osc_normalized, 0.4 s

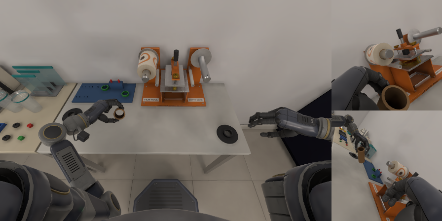R 313 -338 262, 24 41 -88, 44 77 47, 49, tips 15 15 125, 24 79 126, 6 79 125, -10 40 66, -21 39 59. L 431 218 194, 35 -50 -80, -81 27 -52, 43, tips 15 -15 124, 24 -73 125, 7 -73 125, -10 -42 56, -22 -41 51. Base. Head 0 54. Camera 105 -1 670, 58 0 -81, 0 -100 0

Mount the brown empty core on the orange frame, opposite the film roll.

[0.000, 0.000, 0.000, 0.000, 0.000, 0.000, -0.02, 0.000, 0.000, 0.000, 0.000, 0.000, 0.000, 0.000, 0.000, 0.000, 0.000, 0.000, 0.000, 0.000, 0.000, 0.000, 0.033, -0.604, 0.092, 0.270, -0.215, -0.282, 0.42, 0.000, 0.000, 0.000, 0.000, 0.000, 0.000, 0.000, 0.000, 0.000, 0.000, 0.000, 0.000, 0.000, 0.000, 0.000, 0.000, 0.000, 0.000, 0.000, 0.000]
